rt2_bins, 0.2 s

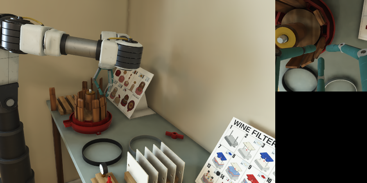R 443 -180 188, -3 3 -100, 67 -74 -4, 24, tips 0 -19 199, 16 9 200, -16 9 199. Base. Camera -320 -1073 674, 70 61 -37, 67 -74 6

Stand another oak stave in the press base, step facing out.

0 138 160 135 128 127 136 212 128 128 127 128 128 128 128 128 128 128 128 128
